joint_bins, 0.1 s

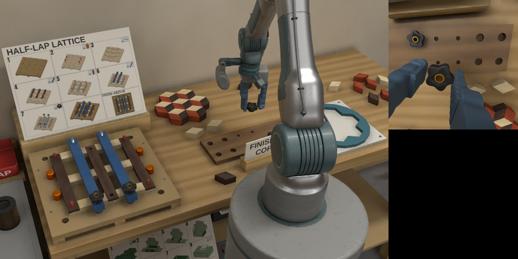R joints 16 32 114 -1 33 3, 504 -135 147, 0 -1 -100, 30 95 -1, 39. Torso joints 298. Base. Camera -655 604 1077, 72 -34 -60, -41 -91 2

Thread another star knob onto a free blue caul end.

118 128 128 128 128 107 85 128 128 128 128
